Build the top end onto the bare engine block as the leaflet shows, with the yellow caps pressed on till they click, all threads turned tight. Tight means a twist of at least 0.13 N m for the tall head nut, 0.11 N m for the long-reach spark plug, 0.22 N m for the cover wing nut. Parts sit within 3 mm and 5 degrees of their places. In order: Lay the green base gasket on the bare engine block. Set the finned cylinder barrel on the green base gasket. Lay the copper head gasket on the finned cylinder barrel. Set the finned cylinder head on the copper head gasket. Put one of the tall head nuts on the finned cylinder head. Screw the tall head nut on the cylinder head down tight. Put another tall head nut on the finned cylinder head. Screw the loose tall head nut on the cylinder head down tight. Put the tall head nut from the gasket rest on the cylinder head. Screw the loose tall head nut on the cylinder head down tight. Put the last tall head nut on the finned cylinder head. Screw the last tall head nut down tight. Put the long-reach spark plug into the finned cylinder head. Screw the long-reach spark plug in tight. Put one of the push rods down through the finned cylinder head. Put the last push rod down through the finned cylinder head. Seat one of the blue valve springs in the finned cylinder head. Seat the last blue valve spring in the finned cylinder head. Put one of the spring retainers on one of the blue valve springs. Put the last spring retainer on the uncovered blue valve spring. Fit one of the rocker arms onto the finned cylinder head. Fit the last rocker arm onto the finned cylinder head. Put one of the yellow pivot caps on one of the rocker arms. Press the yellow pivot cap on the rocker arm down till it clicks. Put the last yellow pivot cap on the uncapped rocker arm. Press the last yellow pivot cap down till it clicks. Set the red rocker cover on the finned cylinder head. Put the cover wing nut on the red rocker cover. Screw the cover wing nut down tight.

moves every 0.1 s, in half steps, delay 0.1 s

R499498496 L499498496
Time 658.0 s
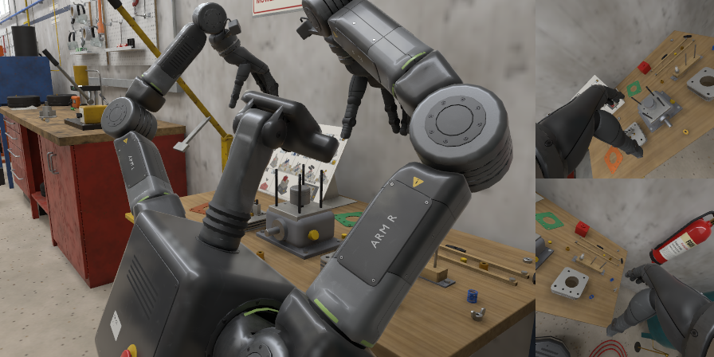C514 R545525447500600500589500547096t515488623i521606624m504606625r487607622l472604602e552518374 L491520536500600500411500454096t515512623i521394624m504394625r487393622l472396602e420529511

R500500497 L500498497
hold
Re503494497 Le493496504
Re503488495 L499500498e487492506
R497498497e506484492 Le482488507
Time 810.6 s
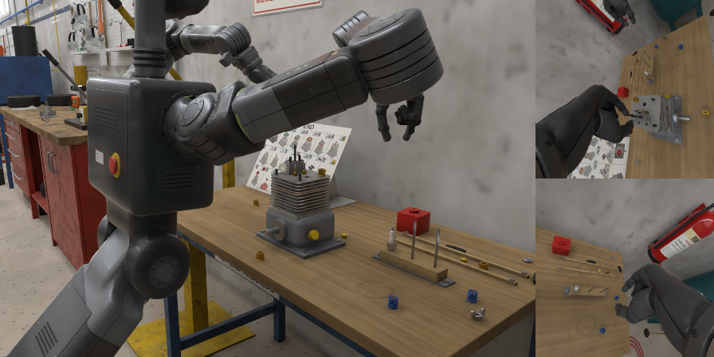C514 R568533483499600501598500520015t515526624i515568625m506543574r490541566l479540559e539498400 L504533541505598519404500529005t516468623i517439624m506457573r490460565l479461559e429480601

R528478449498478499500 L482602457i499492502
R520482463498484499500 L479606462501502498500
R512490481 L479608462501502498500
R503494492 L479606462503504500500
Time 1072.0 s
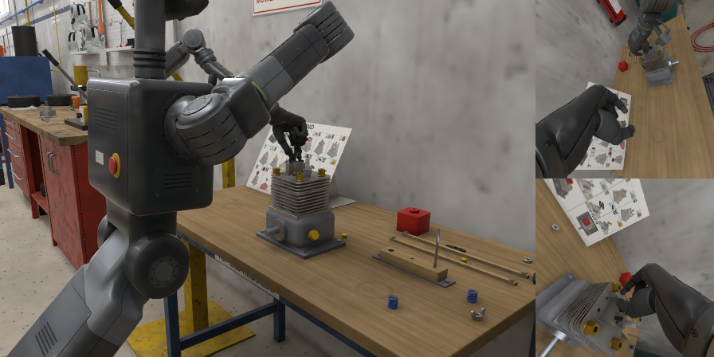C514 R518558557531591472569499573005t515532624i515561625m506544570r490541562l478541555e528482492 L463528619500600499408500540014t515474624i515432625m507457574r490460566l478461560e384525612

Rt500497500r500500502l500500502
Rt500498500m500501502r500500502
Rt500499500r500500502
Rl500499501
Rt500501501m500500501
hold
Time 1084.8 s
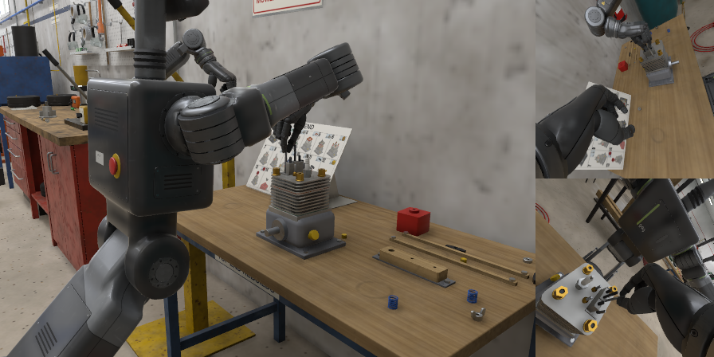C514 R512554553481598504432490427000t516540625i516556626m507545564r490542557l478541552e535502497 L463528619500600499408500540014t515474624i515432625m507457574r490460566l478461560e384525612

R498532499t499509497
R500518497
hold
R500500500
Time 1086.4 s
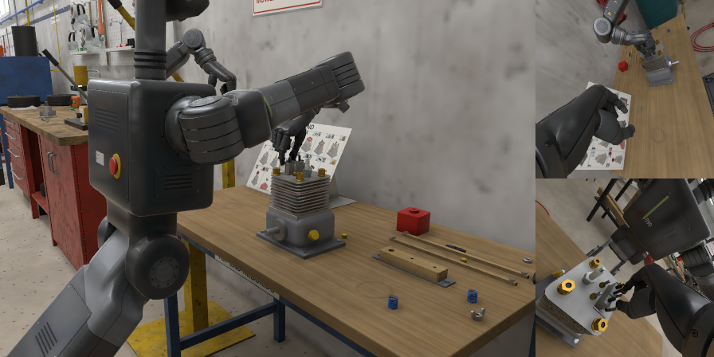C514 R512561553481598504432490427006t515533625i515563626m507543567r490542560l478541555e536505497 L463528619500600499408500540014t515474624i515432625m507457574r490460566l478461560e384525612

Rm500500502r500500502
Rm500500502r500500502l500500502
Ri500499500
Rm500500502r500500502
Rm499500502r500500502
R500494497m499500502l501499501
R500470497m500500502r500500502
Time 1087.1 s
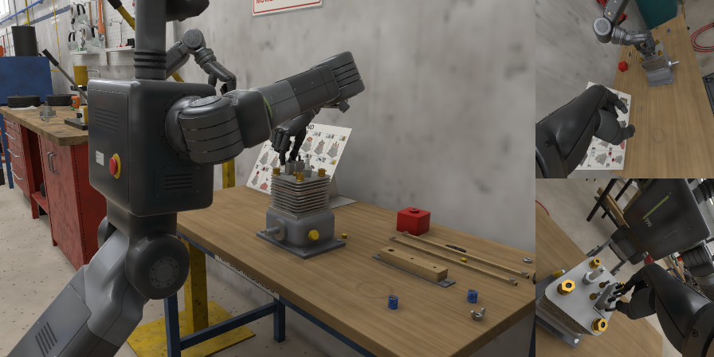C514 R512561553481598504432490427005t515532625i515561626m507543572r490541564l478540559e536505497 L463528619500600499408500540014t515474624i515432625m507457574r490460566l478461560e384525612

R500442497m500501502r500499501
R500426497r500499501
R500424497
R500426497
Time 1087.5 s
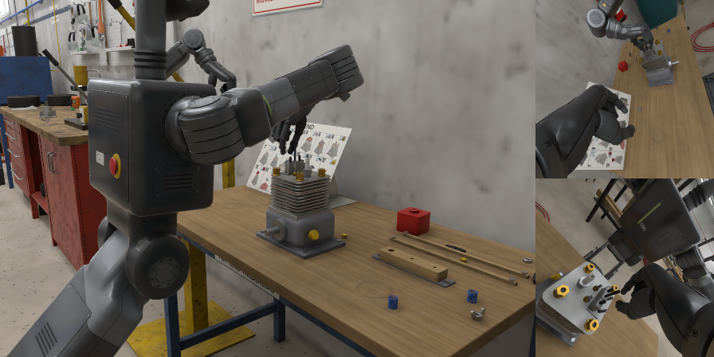C514 R512551553481598504432490427005t515532625i515561626m506543574r490540566l479539560e535501496 L463528619500600499408500540014t515474624i515432625m507457574r490460566l478461560e384525612

R502432491500502500500t500498500i500502500
R515454466503502500500t500493500i500507500
R530484437504504501500t500492500i500509500
R542520417508504503500
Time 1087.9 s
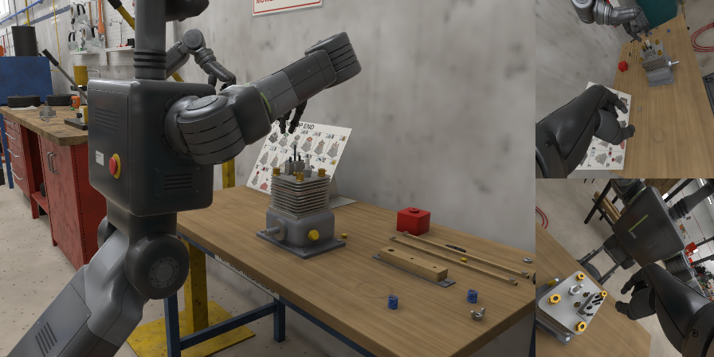C514 R513539551482598505431491428009t515530625i516563626m506544574r491540566l479539560e535495494 L463528619500600499408500540014t515474624i515432625m507457574r490460566l478461560e384525612

R547542408506506505500
R545556406506506505500
R544556408506506505500
R544556408508504503500
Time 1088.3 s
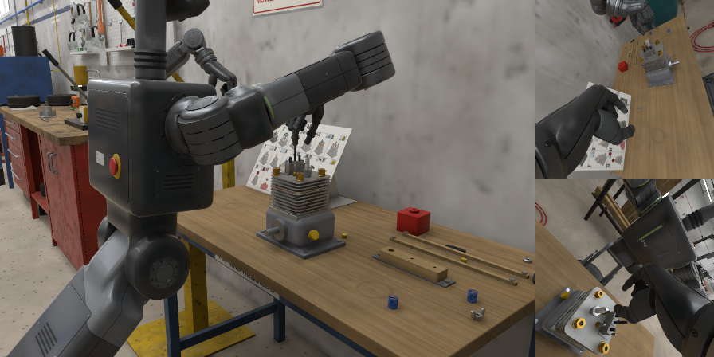C514 R522546534480597510429493430018t515524625i516570626m506544574r491540566l479539560e548497474 L463528619500600499408500540014t515474624i515432625m507457574r490460566l478461560e384525612

R545554406506504502500
R546556405506506502500
R545556406506506505500
R547556408506504505500e509532404
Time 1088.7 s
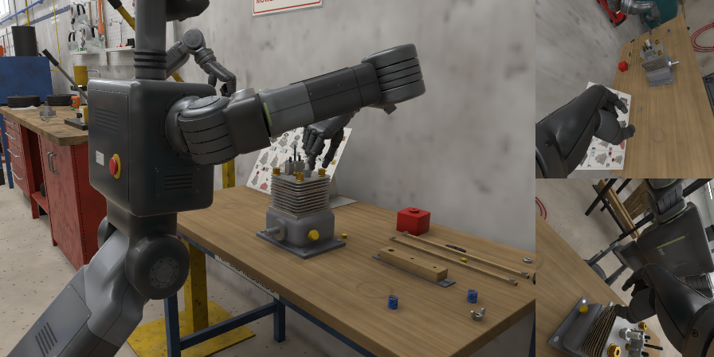C514 R531557516478596516426495432018t515524625i516570626m506544574r491540566l479539560e555504452 L463528619500600499408500539014t515474624i515432625m507457574r490460566l478461560e384525612

R545556409506504502500e501526408
R544556408506504502500
R544556408506506502500
R545558406506506502500
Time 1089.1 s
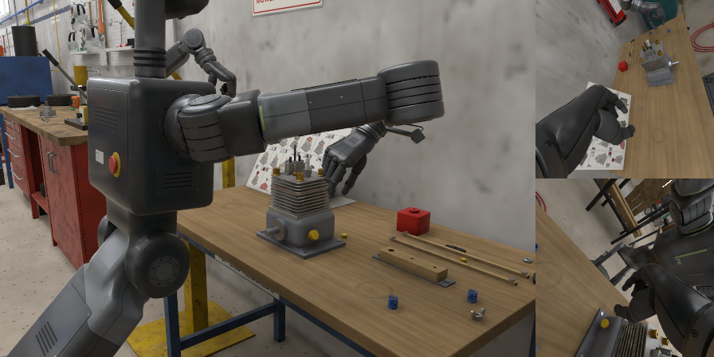C514 R540569498476595522424496435018t515524625i516570626m506544574r491540566l479539560e556510433 L463528619500600499408500539014t515474624i515432625m507457574r490460566l478461560e383524612

R545556409506504502500
R545556409506504502500
R545554409508504503500
R543556410507504500500
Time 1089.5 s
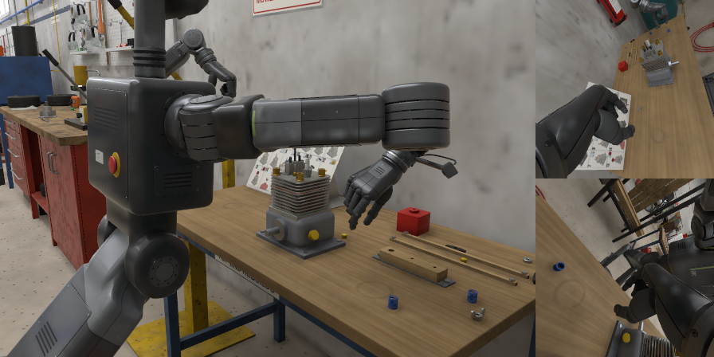C514 R550581479475593527422498438018t515524625i516570626m506544574r491540566l479539560e552518416 L463528619500600499408500539014t515474624i515432625m507457574r490460566l478461560e383524612

R544558411507506500500e479518452
R540558420506506502500
R533556432504504501500
R520552457
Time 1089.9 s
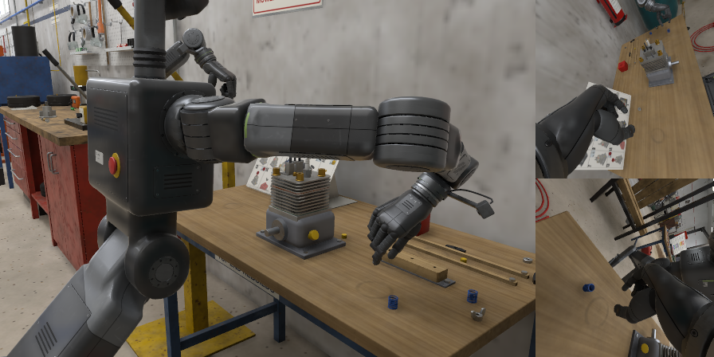C514 R559593462475591533420499441018t515524625i516570626m506544574r491540566l479539560e548522406 L463528618500600499408500540014t515474624i515432625m507457574r490460566l478461560e384525612

R510544480501500498500
R504526495
R500508500
hold
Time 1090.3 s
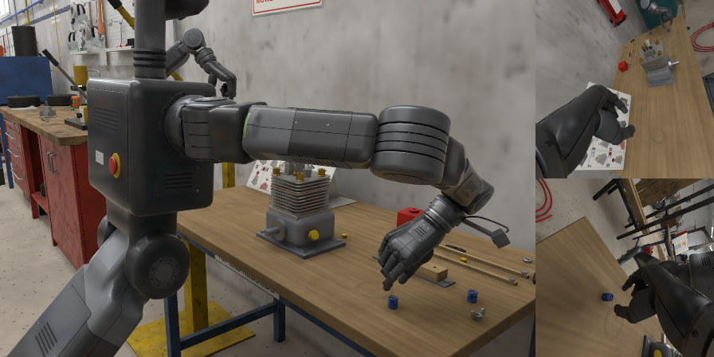C514 R562602456475591534419500441018t515524625i516570626m506544574r491540566l479539560e547525405 L463528618500600499408500539014t515474624i515432625m507457574r490460566l478461560e384525612

hold
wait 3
R499498502
R498498503
hold
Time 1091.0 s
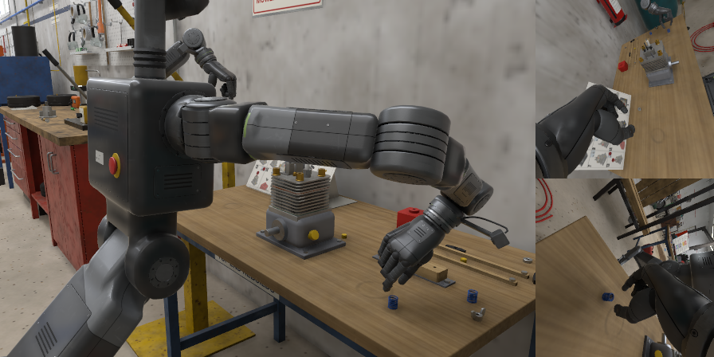C514 R562602456475591534419501441018t515524625i516570626m506544574r491540566l479539560e547525405 L463528619500600499408500540014t515474624i515432625m507457574r490460566l478461560e384525612

hold
hold
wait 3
R502516497
R505532496499500502500
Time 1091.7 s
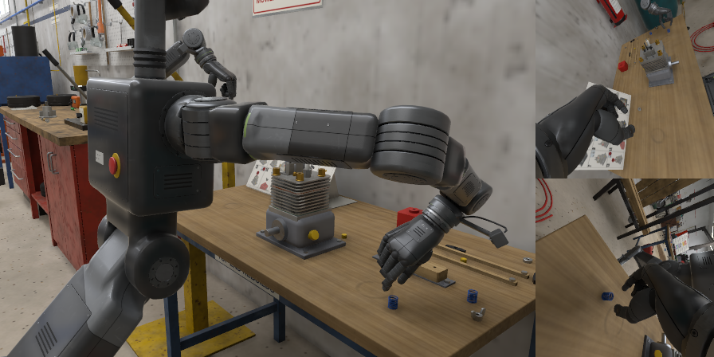C514 R561602456475591534419501441018t515524625i516570626m506544574r491540566l479539560e547525405 L463528619500600499408500540014t515474624i515432625m507457574r490460566l478461560e384525612

R505538496
R501530498
R500518497
hold
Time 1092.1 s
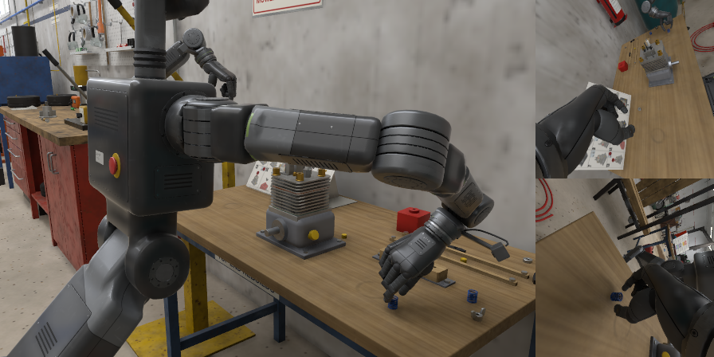C514 R562609456475591534419499441018t515524625i516570626m506544574r491540566l479539560e549527408 L463528619500600499408500540014t515474624i515432625m507457574r490460566l478461560e384525612

R500498500
Rt500505500i500496500
Rt500507500i500494500
Ri500494500
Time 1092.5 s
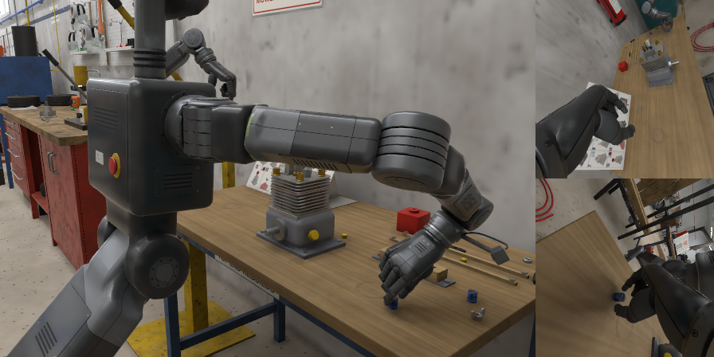C514 R562610456475591534419500441015t515526625i516569626m506544574r491540566l479539560e549528408 L463528619500600499408500540014t515474624i515432625m507457574r490460566l478461560e384525612

Rt500506500i500494500
Rt500505500i500494500
Rt499505500i500493500
Rt500503499i500495499
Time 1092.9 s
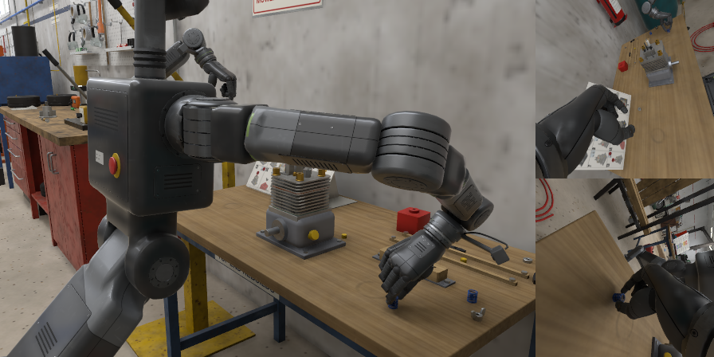C514 R562610456475591534419500441006t515532625i515563626m506544574r491540566l479539560e549528408 L463528619500600499408500540014t515474624i515432625m507457574r490460566l478461560e384525612

Rt501508497i501492497m500500498r500500498l500500498
Rt502510496i502491496m500500497r500500497
Rt502512497i502490497m500500497l501500497
Rt501510498i501492498m500500497r500500497
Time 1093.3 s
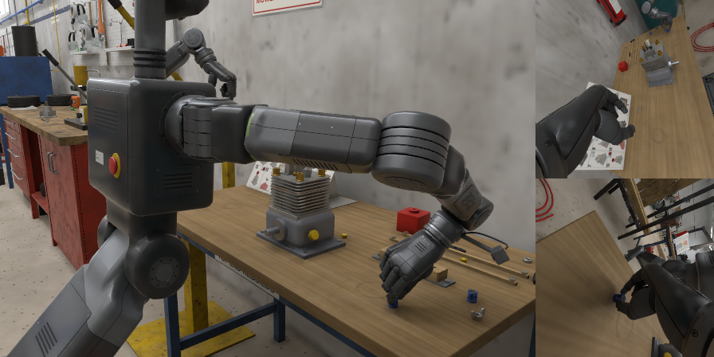C514 R562610456475591534419500441004t515533624i516560625m506544572r491540564l479539558e549528408 L463528619500600499408500540014t515474624i515432625m507457574r490460566l478461560e384525612

Rt500507499i500494499m500500497r500500497l501500497
Rt500506499m500500497
Rm500500497r499501498l500501499
R498496499i501494498
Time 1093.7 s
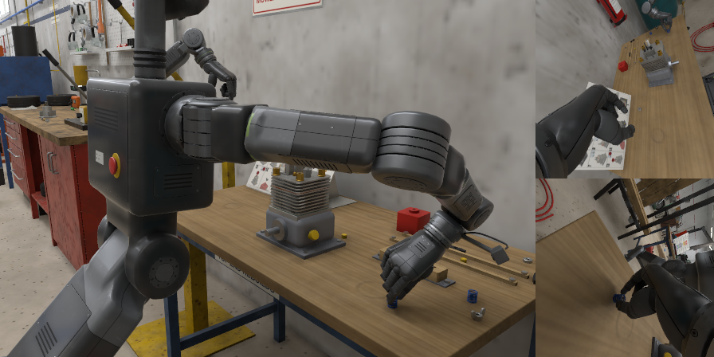C514 R562610456475591534419500441005t515533625i515561626m506544569r491540561l480539555e549528408 L463528619500600499408500540014t515474624i515432625m507457574r490460566l478461560e384525612

R498490499
R500482500
R500476500
R500476500
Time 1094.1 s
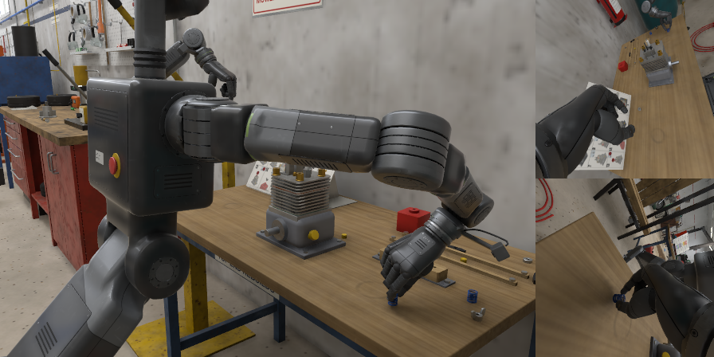C514 R562607456475591534419500441005t515533625i516561626m506544567r490541560l479540555e548527407 L463528619500600499408500540014t515474624i515432625m507457574r490460566l478461560e384525612

R498476499
R493462510
R484434528e498476496
R476418549
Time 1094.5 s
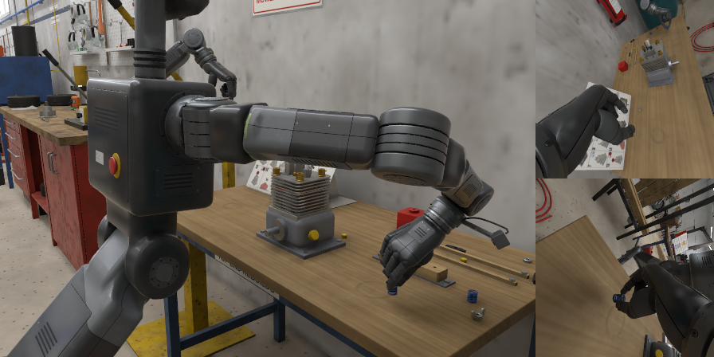C514 R562601457475591534419500441005t515533625i516561626m506544567r490541560l479540555e548526406 L463528618500600499408500540014t515474624i515432625m507457574r490460566l478461560e384525612

R468418563500502500500
R463426572
R461428576
R459428574502502501500
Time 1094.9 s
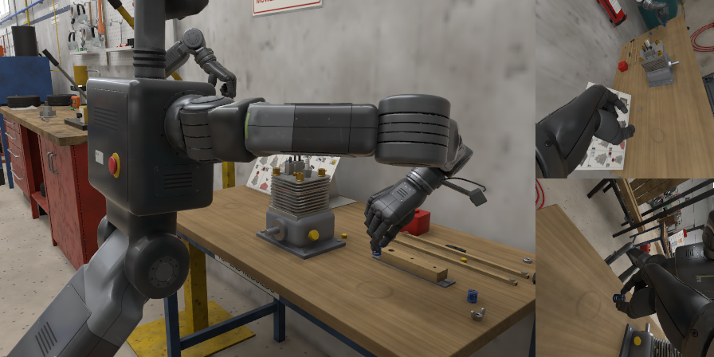C514 R555585470476591534419500442005t515533625i516561626m506544567r490541560l479540555e549521408 L463528619500600499408500540014t515474624i515432625m507457574r490460566l478461560e384524612

R461428576502504501500e514470535
R462430574
R461428576
R459426574500502500500
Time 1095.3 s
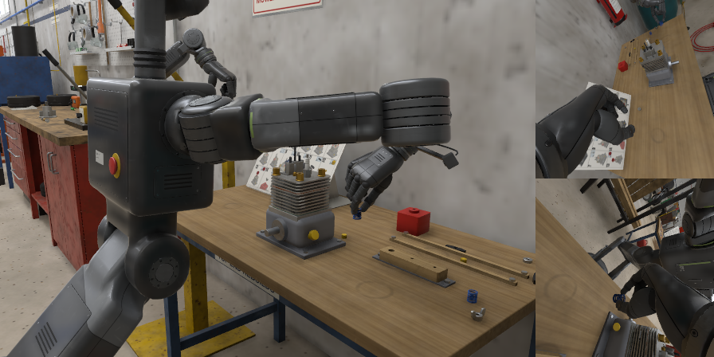C514 R547571486476591534418500443005t515533625i516561626m506544567r490541560l479540555e552515415 L463528619500600499408500540014t515474624i515432625m507457574r490460566l478461560e384525612

R460428573500504500500
R462428574
R461430576502502501500e506460565
R461434576502502501500
